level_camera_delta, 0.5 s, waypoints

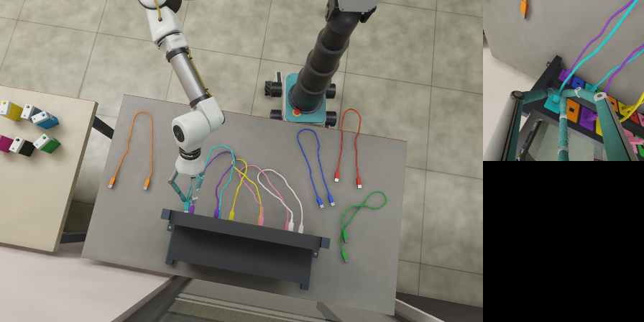R -169 1041 81, -11 81 -58, 98 0 -17, 6, tips 0 -19 200, 6 0 197, -3 1 197. Base. Camera 1218, 0 98 20, 100 0 0

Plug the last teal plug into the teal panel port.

R500501501500500500494t500517497i494500498m503498498 B500500500
